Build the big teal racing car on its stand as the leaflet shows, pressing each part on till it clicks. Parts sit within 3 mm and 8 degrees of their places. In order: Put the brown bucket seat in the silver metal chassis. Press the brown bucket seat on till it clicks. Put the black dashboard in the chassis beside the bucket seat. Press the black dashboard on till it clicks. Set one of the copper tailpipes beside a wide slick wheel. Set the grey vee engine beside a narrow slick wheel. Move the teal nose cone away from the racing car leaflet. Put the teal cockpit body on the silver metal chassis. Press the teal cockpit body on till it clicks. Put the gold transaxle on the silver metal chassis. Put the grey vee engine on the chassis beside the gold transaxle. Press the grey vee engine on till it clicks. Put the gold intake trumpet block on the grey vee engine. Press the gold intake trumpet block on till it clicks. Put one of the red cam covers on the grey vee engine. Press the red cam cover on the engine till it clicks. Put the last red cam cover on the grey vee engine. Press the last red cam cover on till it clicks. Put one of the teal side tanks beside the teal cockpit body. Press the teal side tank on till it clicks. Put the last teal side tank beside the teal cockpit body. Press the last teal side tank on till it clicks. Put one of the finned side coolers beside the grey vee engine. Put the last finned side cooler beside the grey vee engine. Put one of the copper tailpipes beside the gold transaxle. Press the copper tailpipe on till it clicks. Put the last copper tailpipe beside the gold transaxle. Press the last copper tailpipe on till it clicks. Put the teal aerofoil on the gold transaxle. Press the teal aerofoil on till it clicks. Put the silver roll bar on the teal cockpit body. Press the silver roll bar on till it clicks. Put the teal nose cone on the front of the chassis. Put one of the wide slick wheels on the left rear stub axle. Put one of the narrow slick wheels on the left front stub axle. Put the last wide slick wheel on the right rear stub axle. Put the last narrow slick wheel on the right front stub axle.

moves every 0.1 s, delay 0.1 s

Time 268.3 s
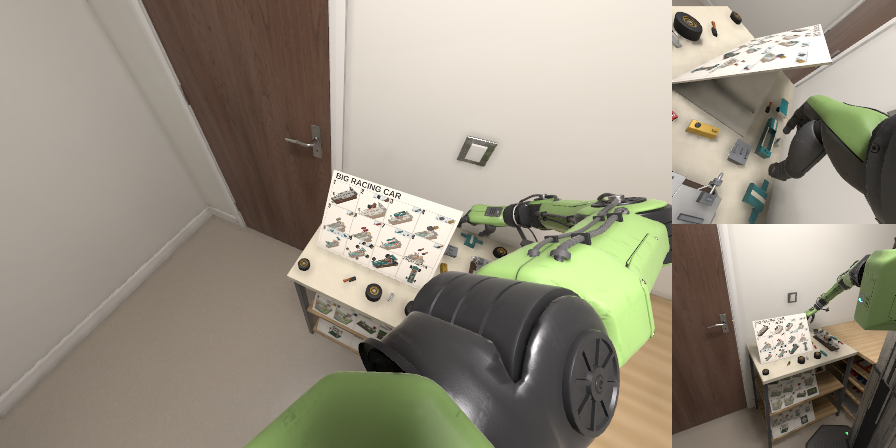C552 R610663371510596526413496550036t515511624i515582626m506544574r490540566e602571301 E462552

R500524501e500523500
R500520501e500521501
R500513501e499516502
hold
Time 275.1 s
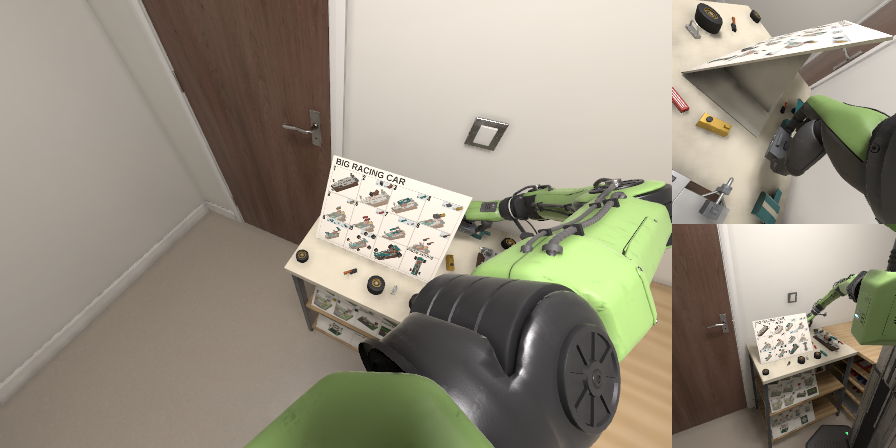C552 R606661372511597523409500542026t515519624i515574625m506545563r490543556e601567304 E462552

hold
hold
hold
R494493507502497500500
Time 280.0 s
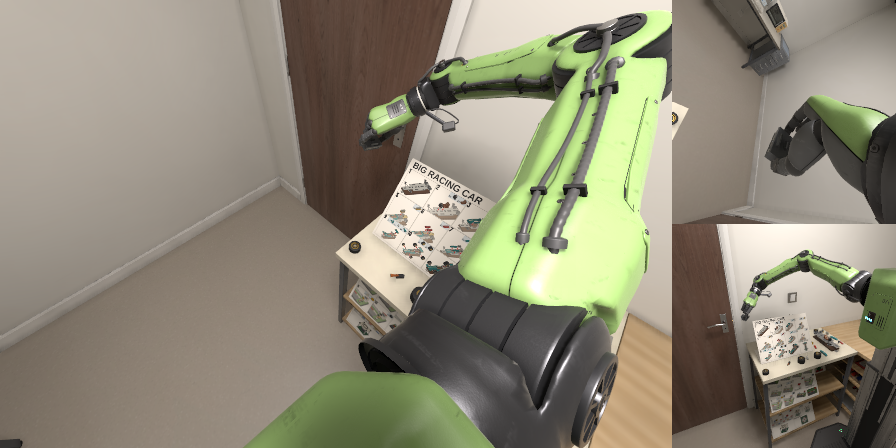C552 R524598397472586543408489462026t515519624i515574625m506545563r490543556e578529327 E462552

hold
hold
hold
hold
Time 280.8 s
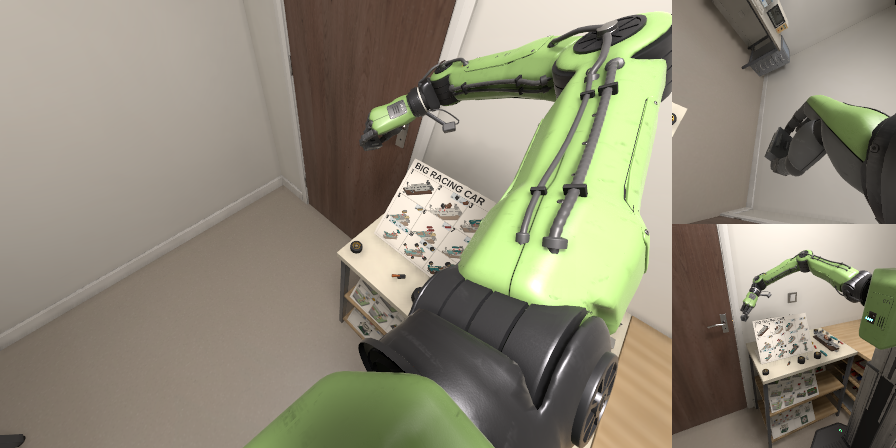C552 R524602397473586542407489464026t515519624i515574625m506545563r490543556e579531327 E462552

R502547483495507498500
R503550478495508498500
R504549475495508497500
R505548473495508497500
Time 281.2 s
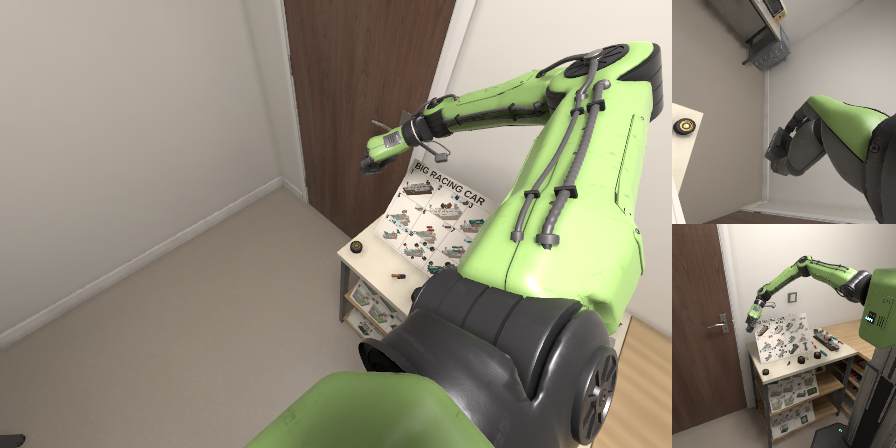C552 R525621389479590539404489474026t515519624i515574625m506545563r490543556e582538326 E462552

R506546471495508497500
R507545469494508496500
R508542466494508496500
R508540464495508496500
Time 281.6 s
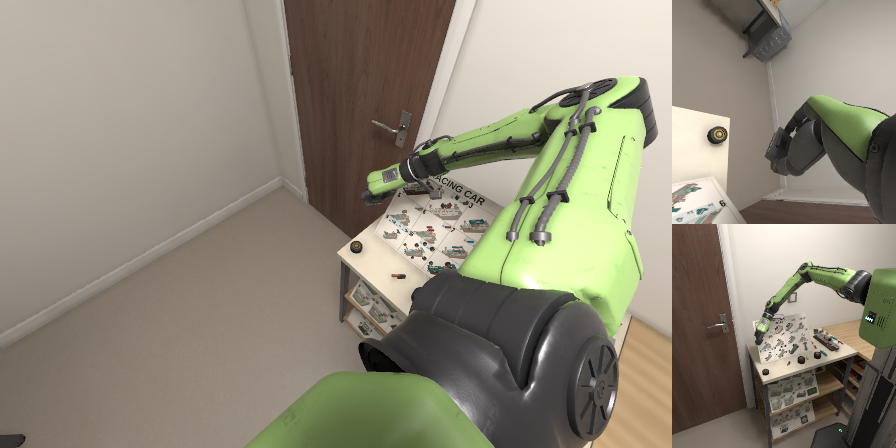C552 R528641376489594533401493486026t515519624i515574625m506545563r490543556e586546324 E462552

R509537463495508496500
R509531465495507496500
R508524470496506496500
R505517478497505497500
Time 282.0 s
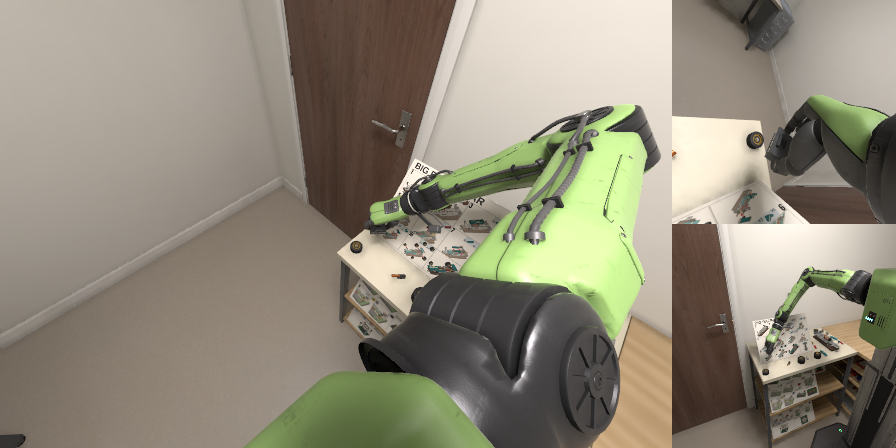C552 R533655361497596528400498497026t515519624i515574625m506545563r490543556e590552320 E462552

R504512484498504498500
R502506491
R501502496499500499500
hold
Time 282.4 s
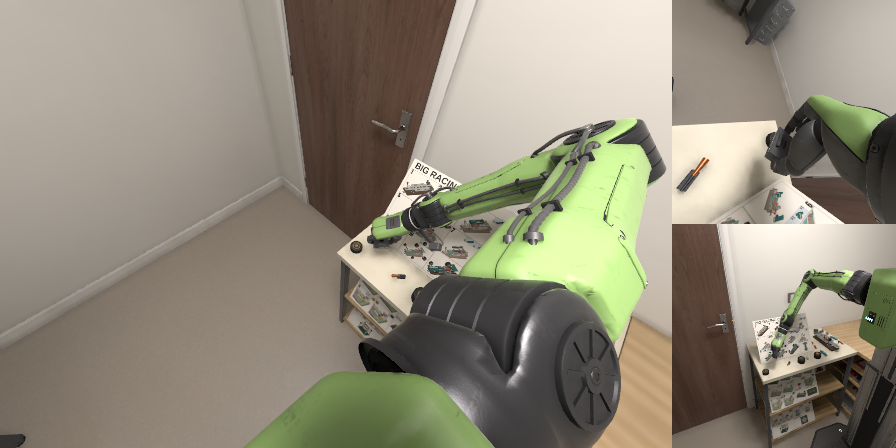C552 R534659356501597526400500502026t515519624i515574625m506545563r490543556e592554319 E462552

hold
hold
hold
hold
R499499500
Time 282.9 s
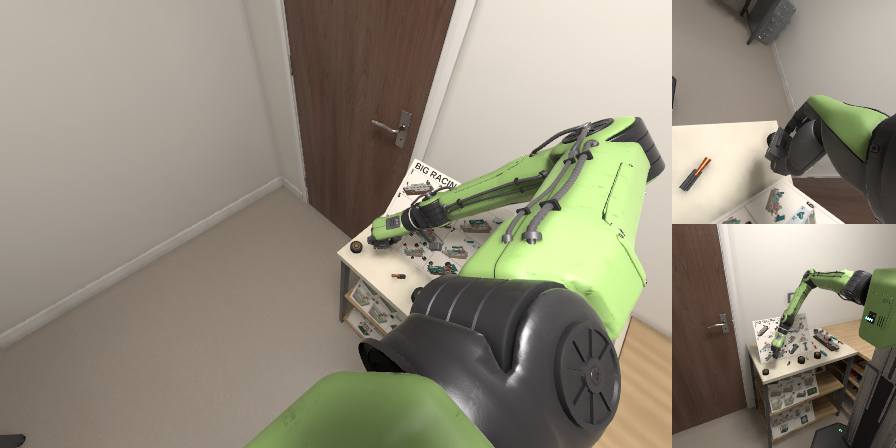C552 R534659355501597525400501502026t515519624i515574625m506545563r490543556e591553319 E462552

hold
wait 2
R500500500
R500504500e500505500
R500511500e500512500
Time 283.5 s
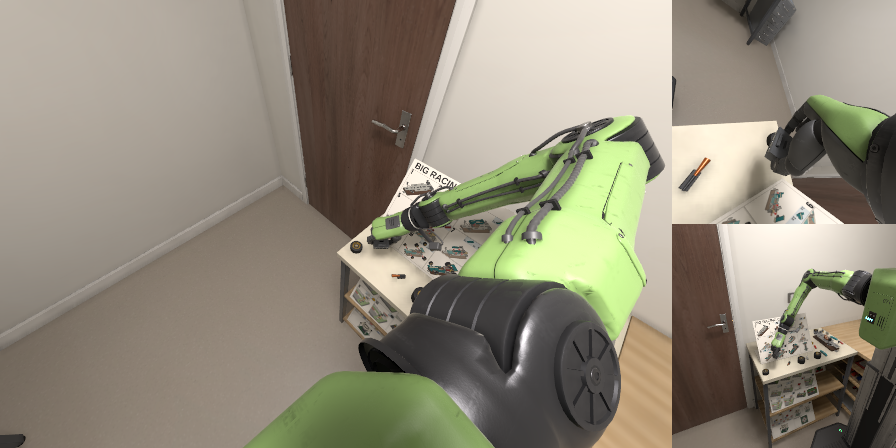C552 R534659356501597525400501502026t515519624i515574625m506545563r490543556e591553319 E462552

R500520500e501519499
R499526500e501524498
R499529501e502526498
R499529501e502525498
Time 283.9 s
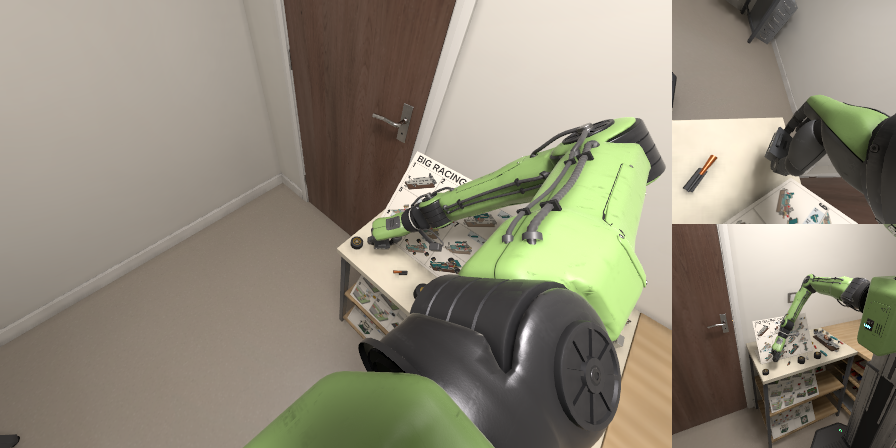C552 R535660355501597526400501502026t515519624i515574625m506545563r490543556e592554318 E462552

R498527501e501524499
R497527501e500523500
R497526502e500523500
R498524502e499522501
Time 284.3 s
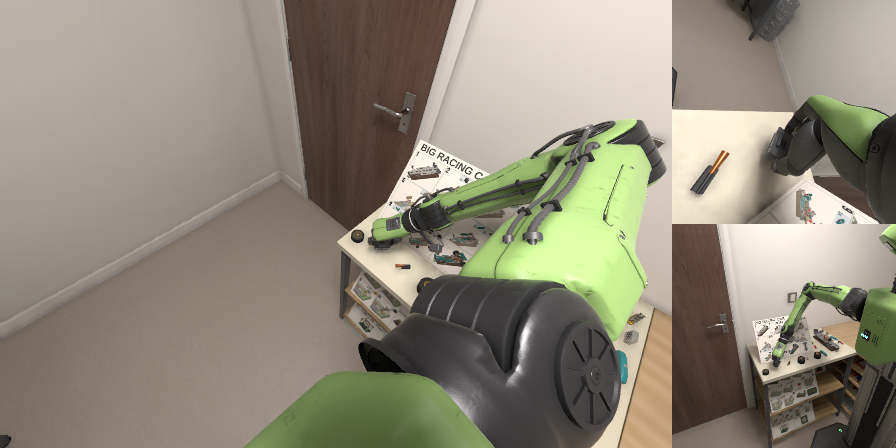C552 R535660355501597526400501502026t515519624i515574625m506545563r490543556e592554318 E462552

R498516502e498517502
hold
R499501500
hold
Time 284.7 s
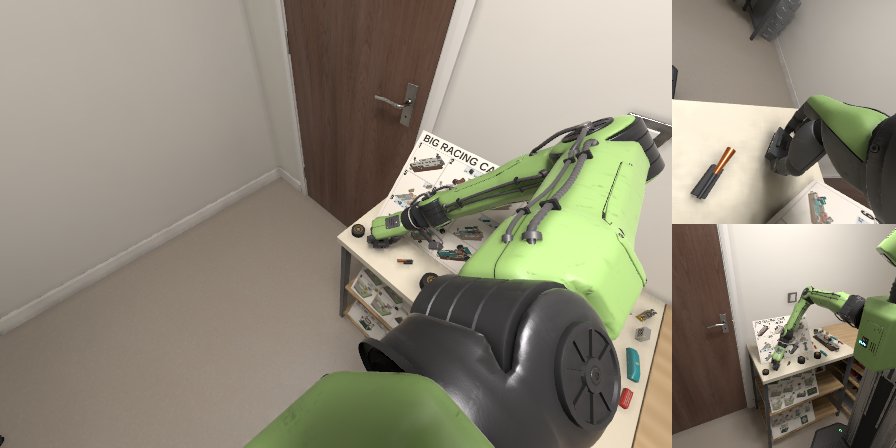C552 R534659356501597525400501502026t515519624i515574625m506545563r490543556e591553319 E462552

hold
Rt502519496i502481496
Rt501509499i501492499
Rt500499500i500501500
Rt500498500i500502500
Rt500497500i500503500
Rt500496500i500503500
Rt500494500i500506500m500499504r500499503
Rm500499506r500498506
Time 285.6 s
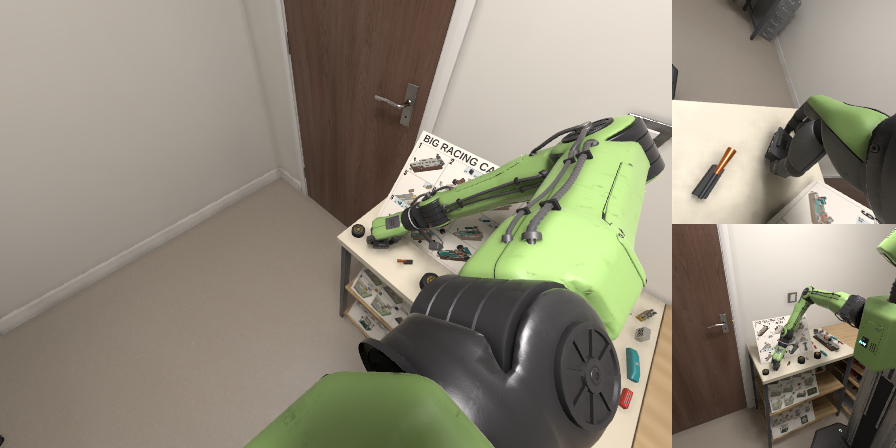C552 R534659356501597525400501502032t514514624i515578625m506545563r490543556e591553319 E462552

Rt501498500i500503500r500497507
Rm500500506r500498506
Rm500499505r500500505
Rm500499505
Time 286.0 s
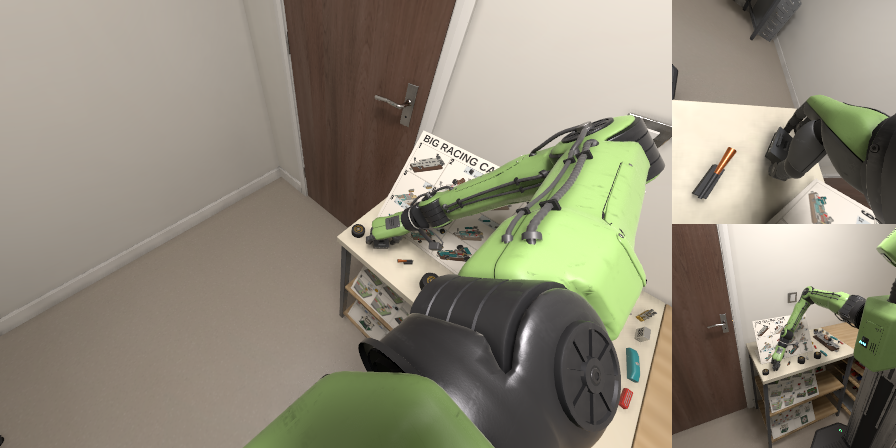C552 R534659356501597525400501502037t515511624i515582625m506544570r490540563e591553319 E462552

hold
hold
R500499500
R500496500e500496500
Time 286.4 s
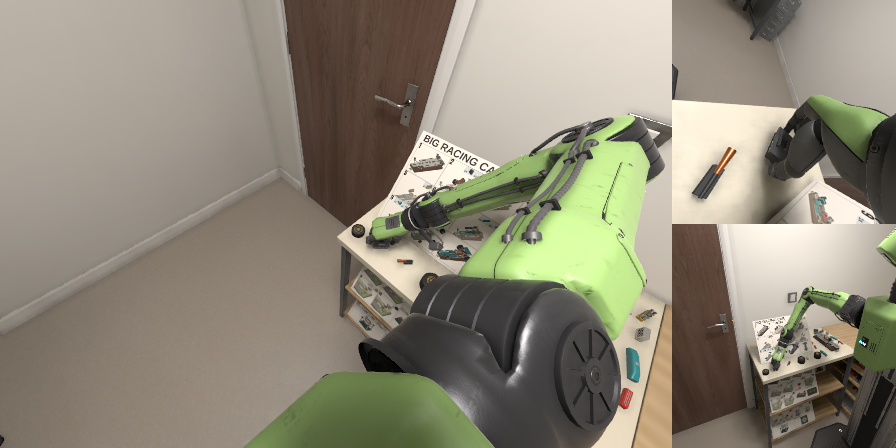C552 R534659356501597525400501502036t515511624i515582625m506543574r490541566e591553319 E462552

R500490500e500491500
R500484500e500485500
R500479499e500480500
R500474499e499477501
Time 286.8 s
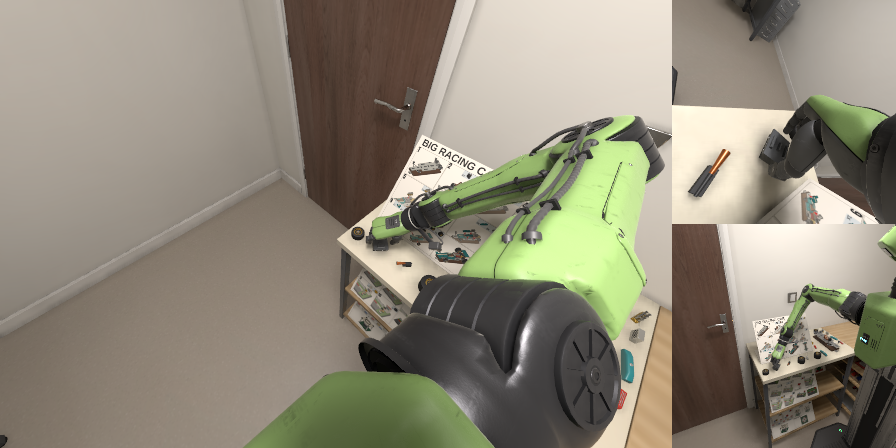C552 R534659356501597525400501502036t515511624i515582625m506543574r490541566e591553319 E462552

R500471499e498475502
R501471500e499476501
R501472499e499476501
R502473498e500477500
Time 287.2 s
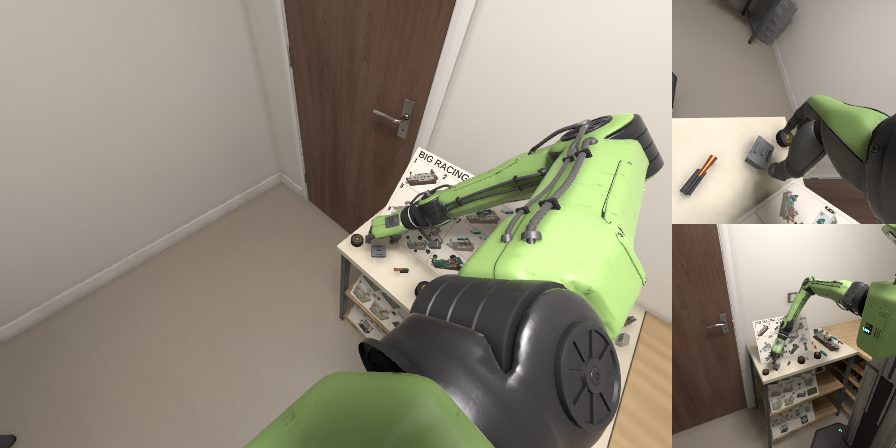C552 R534659356501597525400500501036t515511624i515582625m506543574r490541566e591553320 E462552

R502472498e500477500
R502473498e500477500
R502473498e500477500
R502473498e500477500
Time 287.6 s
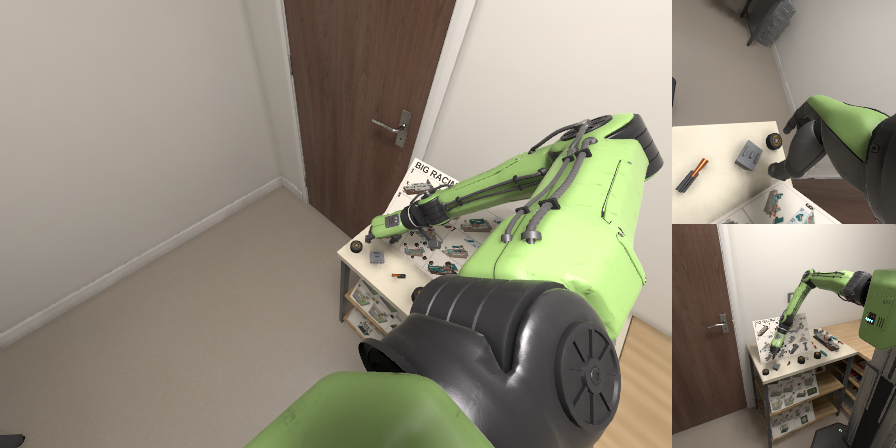C552 R534659356501597525400500501036t515511624i515582625m506543574r490541566e591553320 E462552

R502473498e500477500
R502473498e500477500
R501473498e500477500
R501473498e500477500
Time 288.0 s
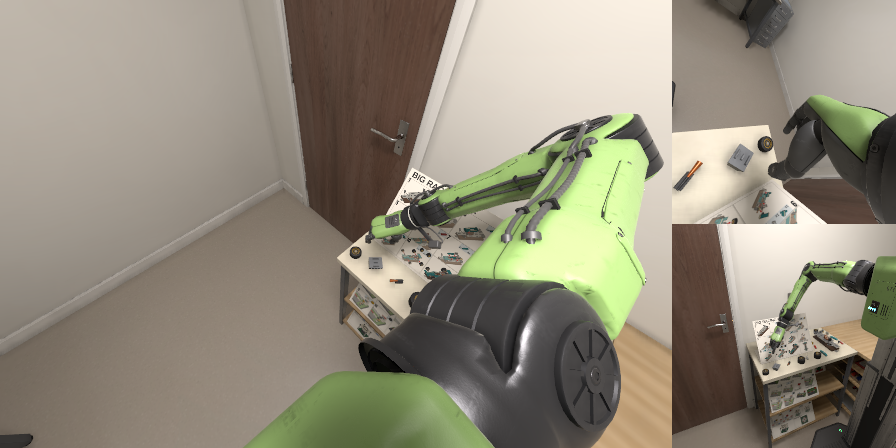C552 R534659356501597525400500501036t515511624i515582625m506543574r490541566e591553320 E462552

R501474498e500477500
R502477498e501479498
R502483498e502483498
R501490499e501490498
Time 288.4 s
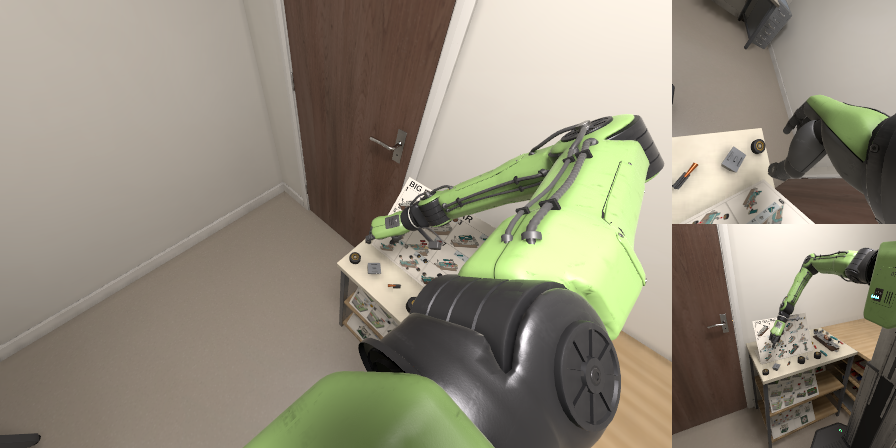C552 R534659356501597525400501501036t515511624i515582625m506543574r490541566e591553319 E462552

hold
hold
hold
hold
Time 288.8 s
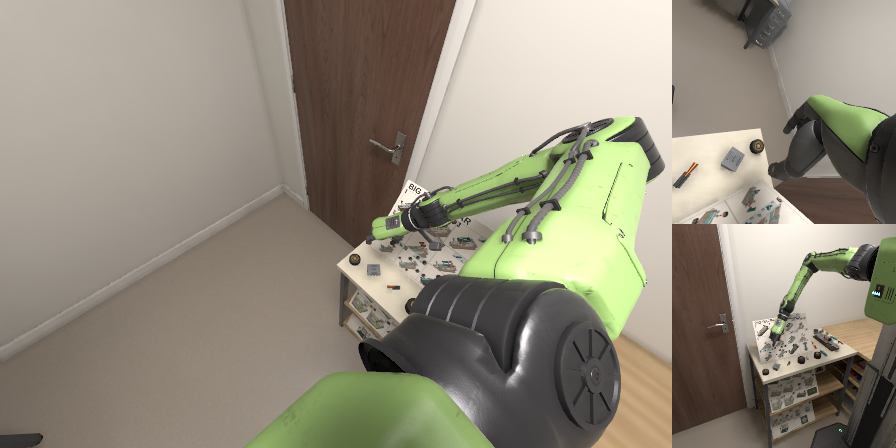C552 R534659356501597525400501502036t515511624i515582625m506543574r490541566e591553319 E462552

hold
B500500497
B500500487
B500500471
R501500500 B500500454
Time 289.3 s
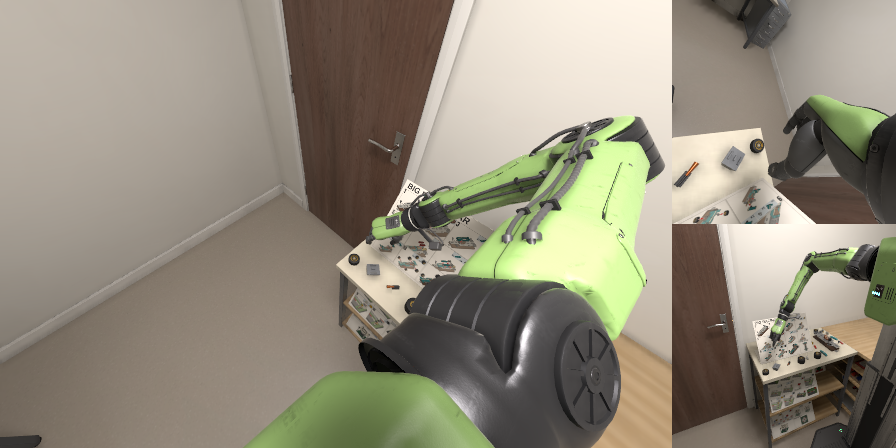C552 R534659356501597525400501502036t515511624i515582625m506543574r490541566e593553318 E462552

R502500499 B500500441
R502500499 B500500432
R501500499 B500500428
B500500428
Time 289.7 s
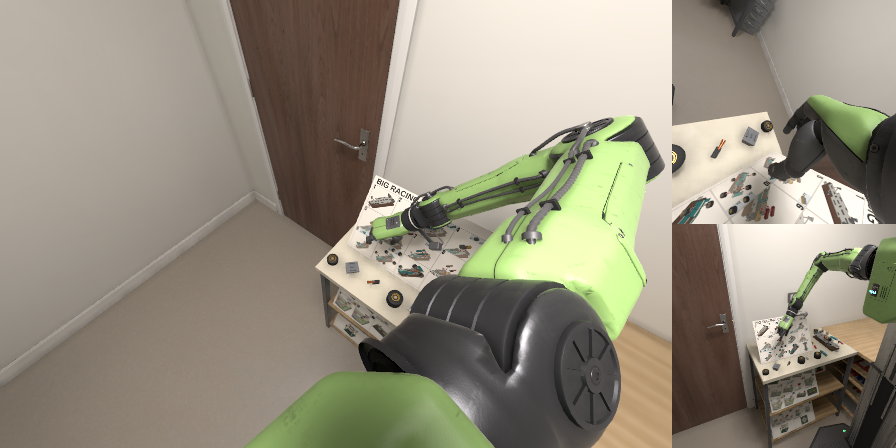C552 R534659356501597525400501502036t515511624i515582625m506543574r490541566e594553317 E462552

B500500432
B501500439
B501500452
B500500466
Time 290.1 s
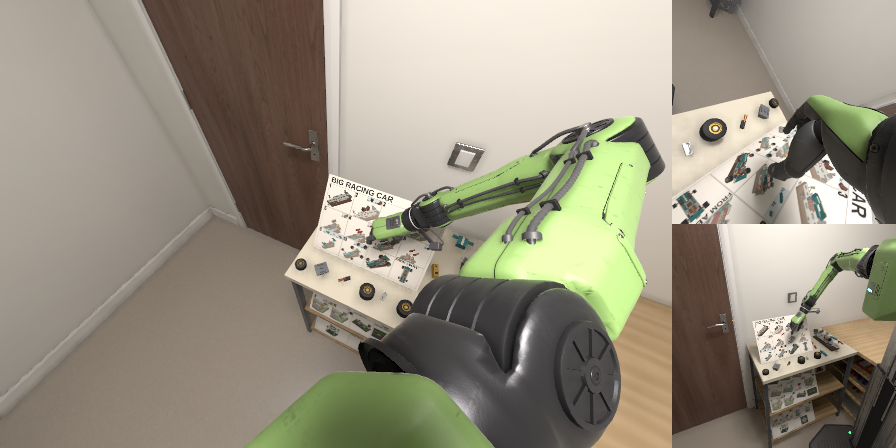C552 R534659356501597525400501502036t515511624i515582625m506543574r490541566e592553318 E462552

B500500483
R498499500
hold
hold
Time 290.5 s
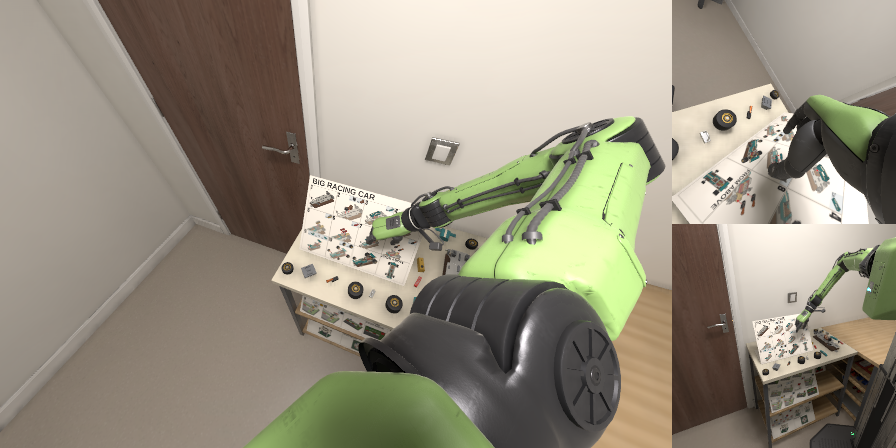C552 R534659356501597525400501502036t515511624i515582625m506543574r490541566e591553319 E462552

hold
hold
R494492506501500503500t500501500i500498500
R486484515501501506500t500503500i500497500
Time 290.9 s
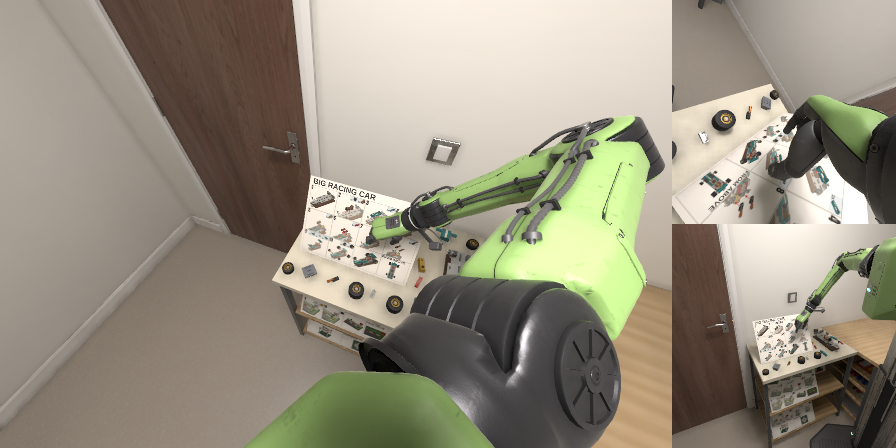C552 R534659356501597525400500502036t515511624i515582625m506543574r490541566e591553319 E462552

R479474523502501508500t500510499i501490499m500500498r500500498
R476467527502501510500t500503500i500497500m500501500r500499500
R476461528503501512500t500510499i501490499m500500498r500500499
R479460528503502512500t500497500i500504500m500500501r500500501
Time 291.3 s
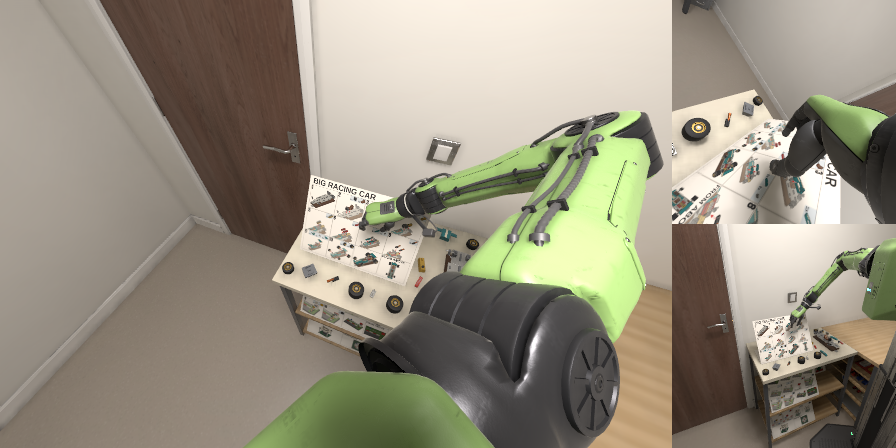C552 R525647365489596527401488503027t515517624i515575625m506544573r490540565e591551320 E462552

R484459530503502512500r500500501
R492461533503502511500
R507470537504504508500
R522481538504507505500
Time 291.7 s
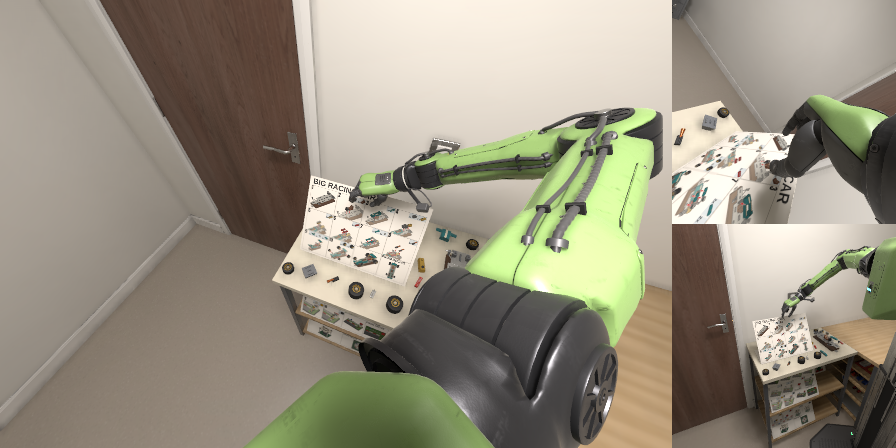C552 R519631379475591532404472505031t515516624i515579625m506543574r490540566e591550320 E462552

R536495534504508502500
R544504529504509499500
R547510524503509496500
R548513519503508495500
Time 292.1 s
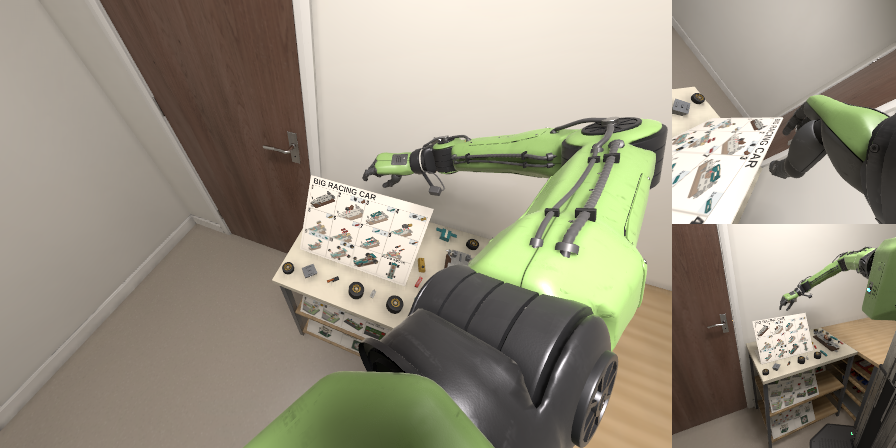C552 R534629393478589539406470514031t515515624i515579625m506544574r490540566e593554317 E462552

R549514515502508494500
R550515512502508494500
R550514509502508494500
R551514506501508493500
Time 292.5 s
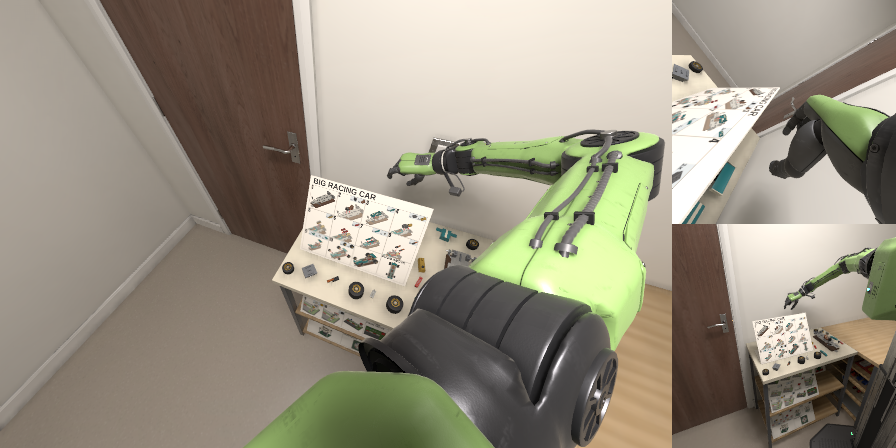C552 R556635399489589544406477524031t515515624i515579625m506544574r490540566e595558315 E462552

R551513503501508493500
R552512501501507493500
R552512499501507493500
R552511497501507492500
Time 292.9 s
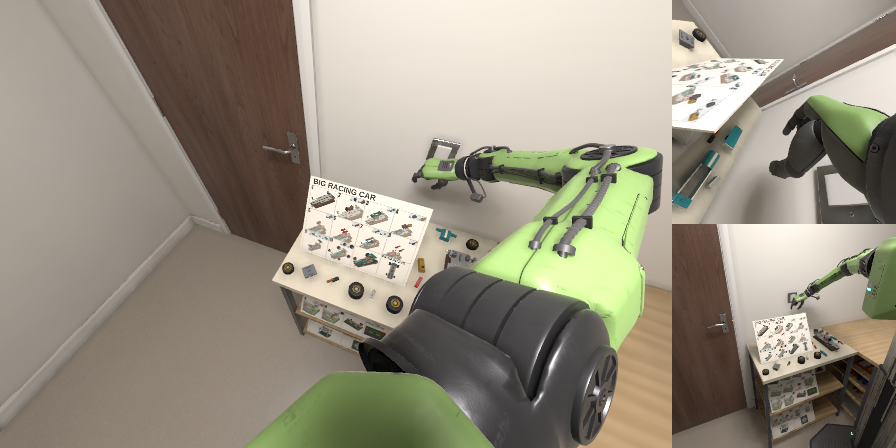C552 R578641400502589546407485534031t515515624i515579625m506544574r490540566e596561313 E462552

R552509495500507492500
R550508493500507492500
R544505492500506493500
R537504492500505494500
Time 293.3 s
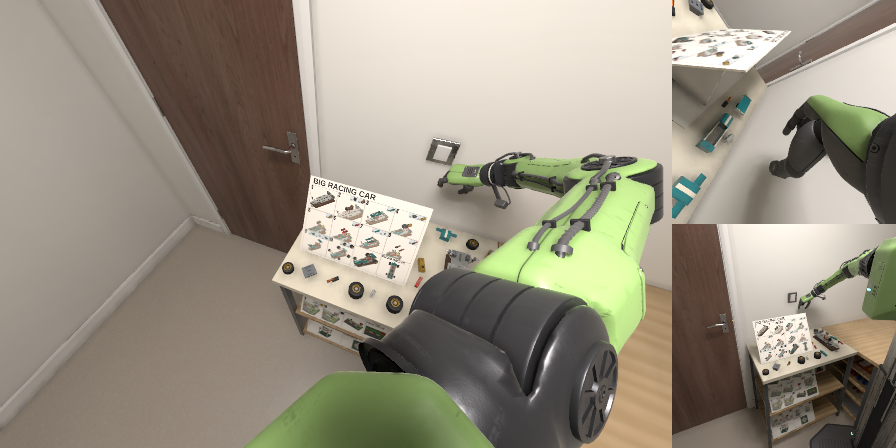C552 R599644398516588545410495543031t515515624i515579625m506544574r490540566e597563310 E462552

R528503493500503495500
R519502495500502496500
R510500498
hold
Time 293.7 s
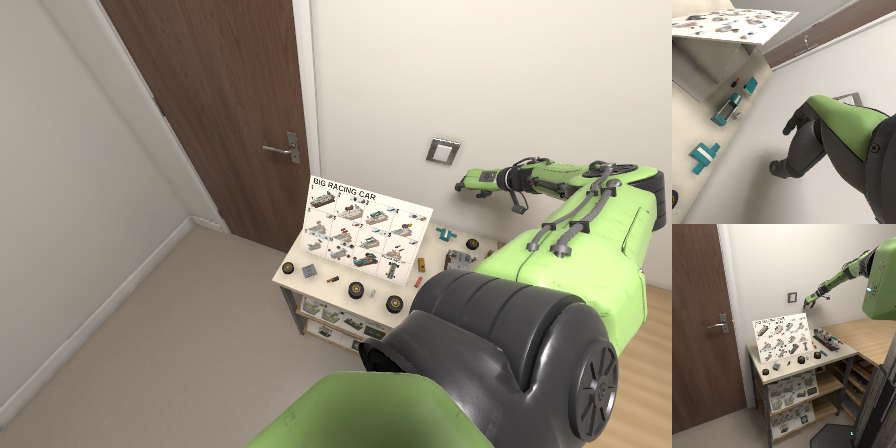C552 R611645396523586545411500546031t515515624i515579625m506544574r490540566e598564309 E462552

R499500500
hold
hold
R500503500
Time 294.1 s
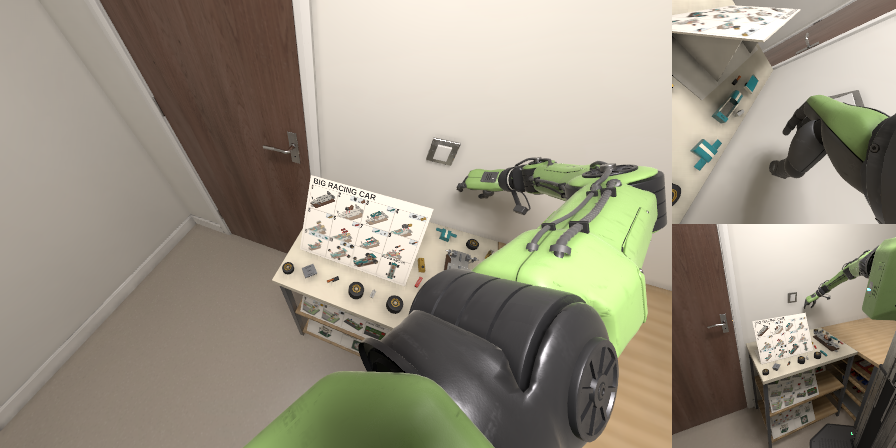C552 R611645395524586544411500546031t515515624i515579625m506544574r490540566e598564309 E462552

R500508500e500508500
R500514500e500514500
R500519500e500519500
R500524500e500524499
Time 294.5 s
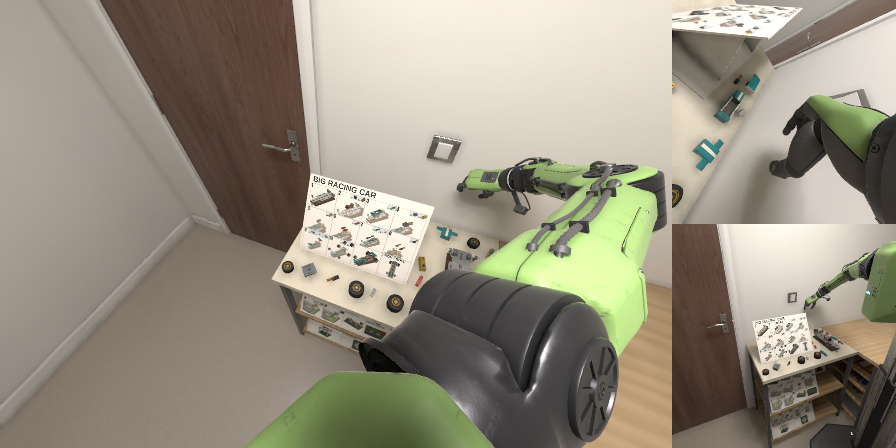C552 R611645395524586544411500546031t515515624i515579625m506544574r490540566e598566309 E462552

R500529500e501526498
R500529501e501527498
R500526501e500525499
R500524502e500524499
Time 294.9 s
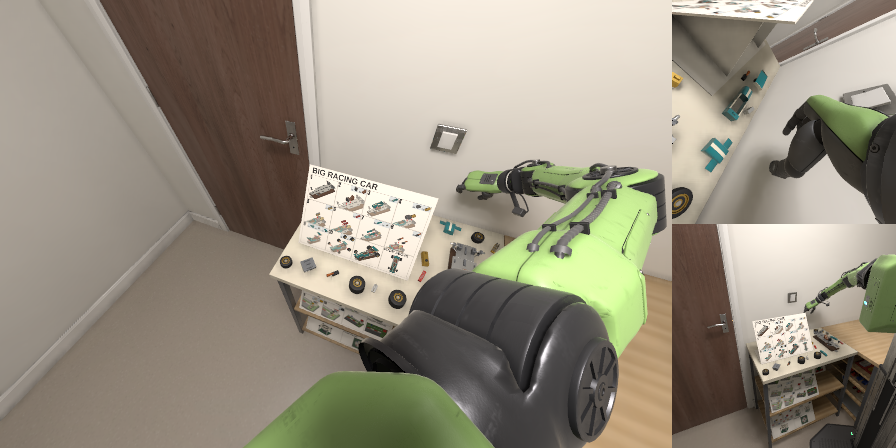C552 R611647395524586545412500547031t515515624i515579625m506544574r490540566e598566309 E462552

R500524501e500524500
R501524501e500524500
R501525501e500524499
R501524501e500524500
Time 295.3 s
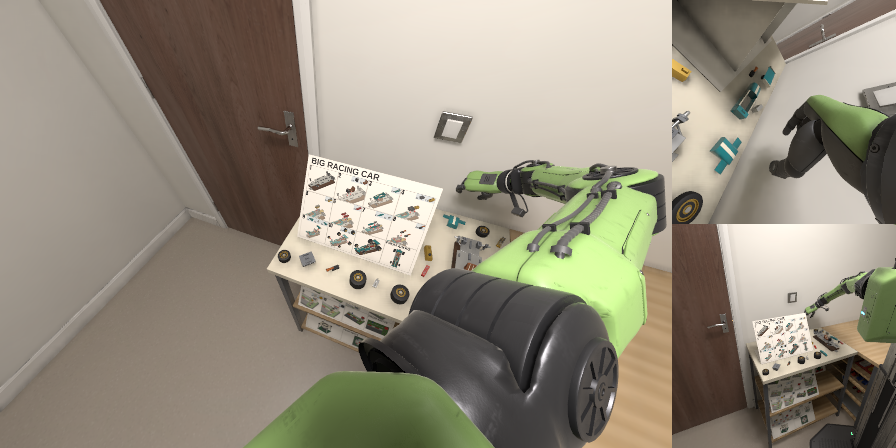C552 R611647395524586545412500547031t515515624i515579625m506544574r490540566e598566309 E462552

R500525501e500524499
R500524502e500524500
R500524501e500523500
R501524501e500524500
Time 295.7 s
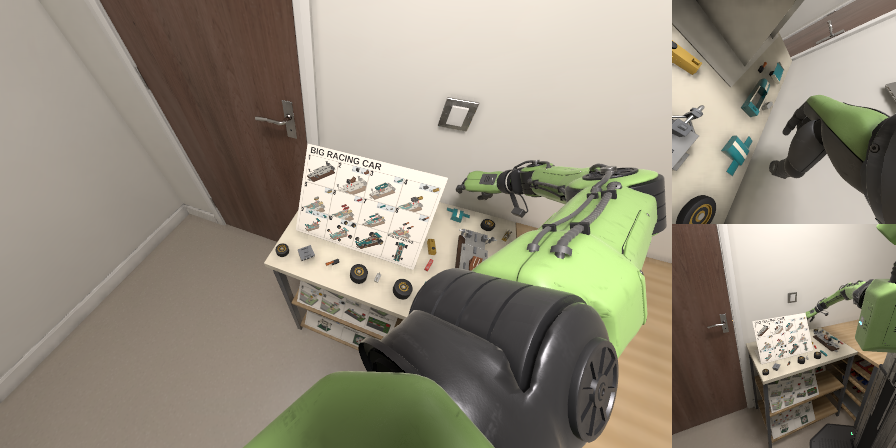C552 R611647395524586545412500547031t515515624i515579625m506544574r490540566e598566309 E462552

R501524501e500524500
R500522501e500523500
R500518502e499521502
R500513501e499515501
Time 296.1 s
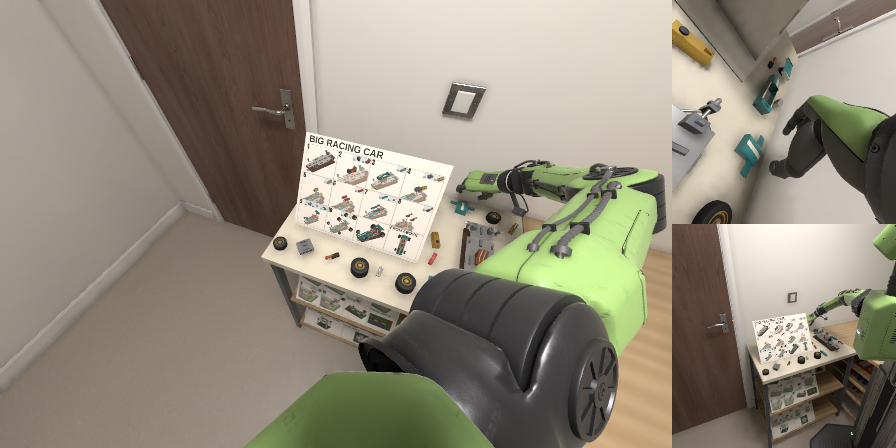C552 R611646395524586545412500547031t515515624i515579625m506544574r490540566e598566309 E462552

hold
hold
hold
hold
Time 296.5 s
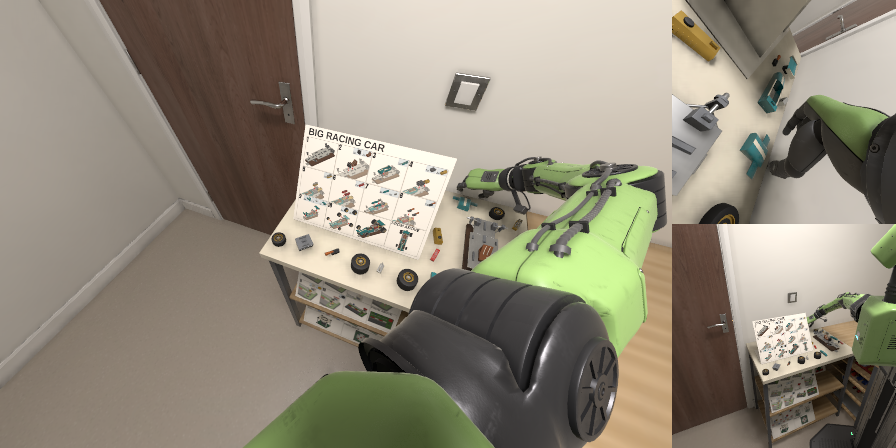C552 R611645396524586544411500546031t515515624i515579625m506544574r490540566e598564309 E462552

R500501500
hold
hold
R501501499500501501500
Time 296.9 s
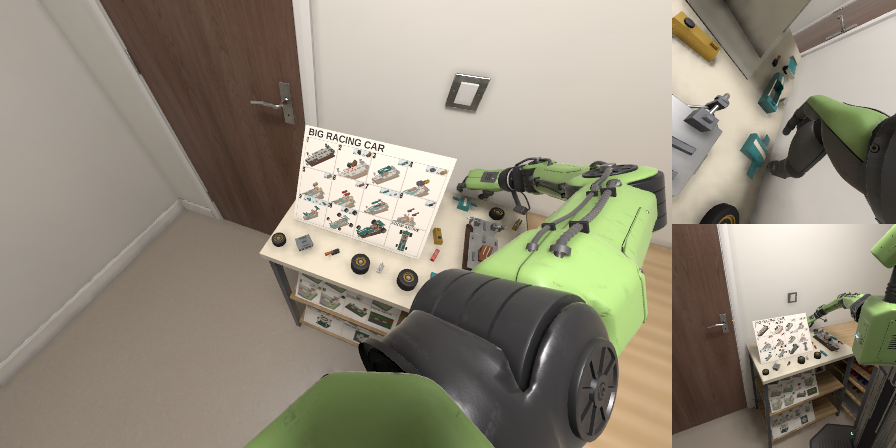C552 R611645395524586544411500546031t515515624i515579625m506544574r490540566e598564309 E462552

hold
hold
hold
R500502500
R500507500e500507500
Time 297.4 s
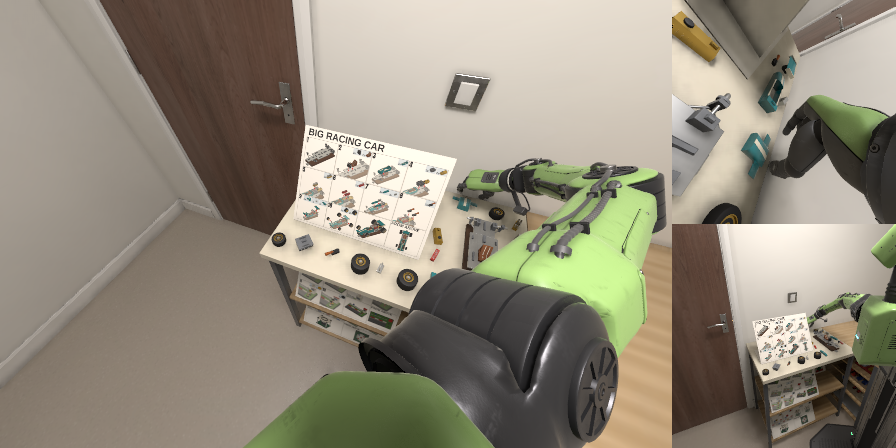C552 R611646395523587544412500547031t515515624i515579625m506544574r490540566e598565309 E462552

R500515500e500515500
R500522500e500521499
R500526500e500524499
R500525500e500524500
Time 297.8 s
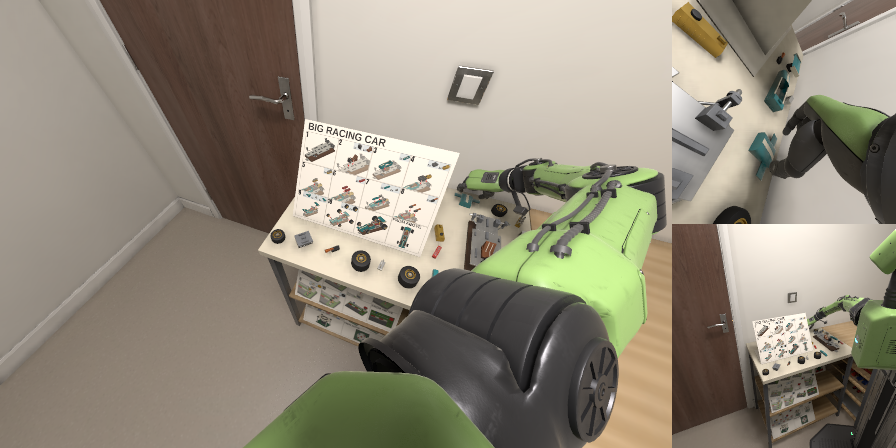C552 R611646395523587544412500547031t515515624i515579625m506544574r490540566e598566309 E462552

R500519500e500520500
R500510500e500511500
hold
hold
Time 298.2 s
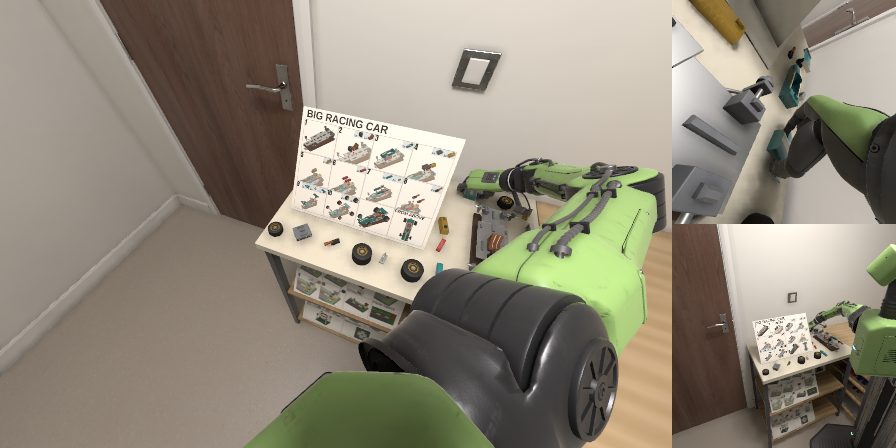C552 R611645395523587544412499547031t515515624i515579625m506544574r490540566e598565309 E462552

hold
hold
Rt500502500i500499500
Rt500505500i500496500
hold
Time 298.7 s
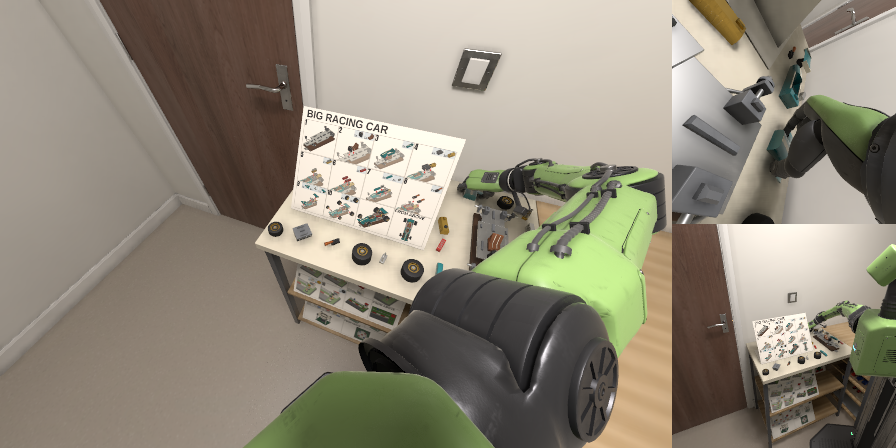C552 R611646395523587544412500547029t515517624i515578625m506544574r490540566e598565309 E462552

Rt500504500i500496500
Rt500504500i500496500
hold
Rt500503500i500496500
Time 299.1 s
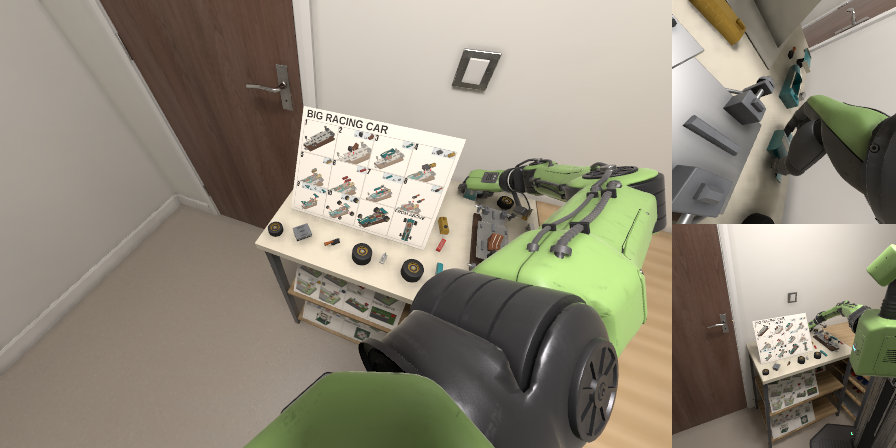C552 R611646395523587544412500547022t515521624i516573625m506544574r490540566e598565309 E462552

Rt500503500
Rt500503500i499500500
Ri500497500
Rt501510498i501489498m500500498r500500497
Rt501517496i502481496m500500497
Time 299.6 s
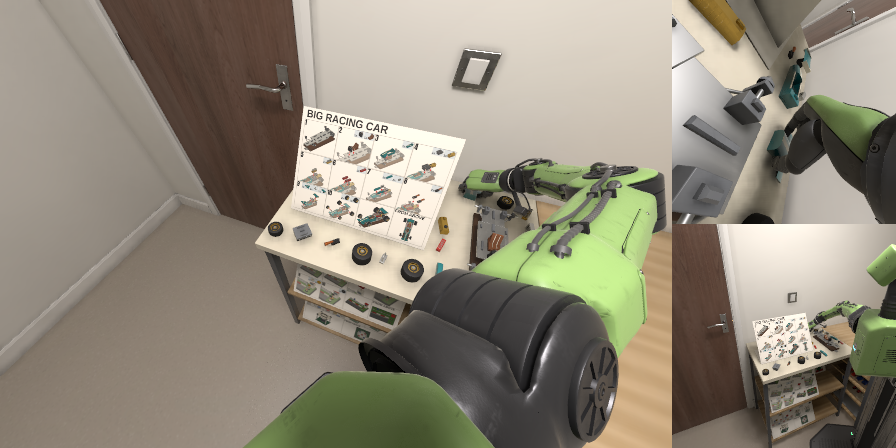C552 R611646395523587544412500547019t515523624i515571625m506543573r490540566e598565309 E462552

Rt502518495i502481495m500500497r500500497
Rt502520495i503480495m500500497r500500497
Rm500500497r500500497
Rm500500497r500500497
Rm500500497r500501497
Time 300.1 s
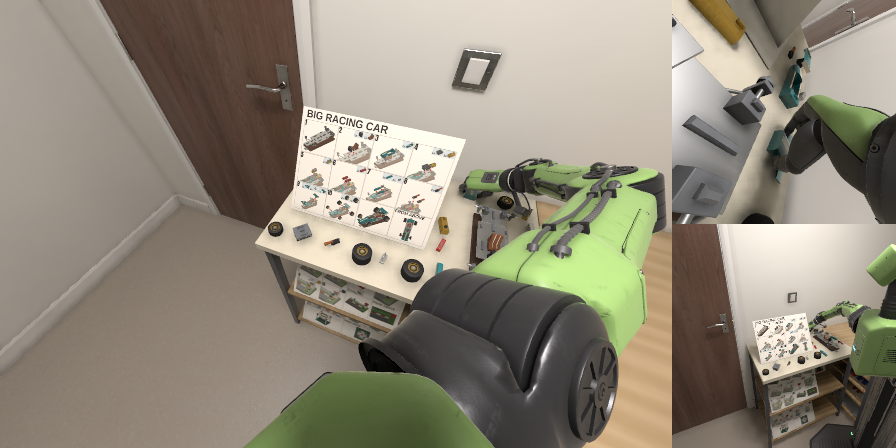C552 R611645395523587544412499547018t515524624i516570625m506544569r490540561e598565309 E462552

hold
Rm500500497r500501497
R500500500
R500498500
R500493500m500501498r500501499e500493500
R500487500e500487500
